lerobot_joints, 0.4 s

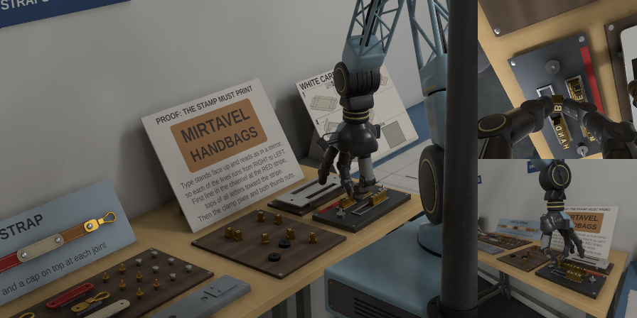R joints 38 26 9 124 -7 27 -6, 528 -266 64, 5 -1 -100, 95 -29 5, 6, tips 0 -16 175, 30 96 176, 0 14 177, -30 96 176. Torso joints 508. Base. Camera -606 1072 809, 71 -61 -35, -67 -74 -6
{"j1.pos": 38.1, "j2.pos": 26.4, "j3.pos": 9.5, "j4.pos": 124.1, "j5.pos": -7.2, "j6.pos": 27.2, "j7.pos": -6.4, "grip.pos": 4, "thumb_x.pos": 0.0, "thumb_y.pos": -15.5, "thumb_z.pos": 175.4, "index_x.pos": 30.3, "index_y.pos": 95.7, "index_z.pos": 175.6, "middle_x.pos": 0.0, "middle_y.pos": 14.2, "middle_z.pos": 177.3, "ring_x.pos": -30.3, "ring_y.pos": 95.9, "ring_z.pos": 175.6, "t1.pos": 507.6, "forward.pos": 0.0, "left.pos": 0.0, "turn_left.pos": 0.0}

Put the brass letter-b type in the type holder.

{"j1.pos": 49.2, "j2.pos": 28.2, "j3.pos": 17.1, "j4.pos": 122.3, "j5.pos": -12.4, "j6.pos": 29.0, "j7.pos": -27.0, "grip.pos": 0, "thumb_x.pos": 0.0, "thumb_y.pos": -4.8, "thumb_z.pos": 171.4, "index_x.pos": 30.3, "index_y.pos": 95.3, "index_z.pos": 175.8, "middle_x.pos": 0.0, "middle_y.pos": -1.9, "middle_z.pos": 170.2, "ring_x.pos": -30.3, "ring_y.pos": 95.5, "ring_z.pos": 175.7, "t1.pos": 507.5, "forward.pos": 0.0, "left.pos": 0.0, "turn_left.pos": 0.0}
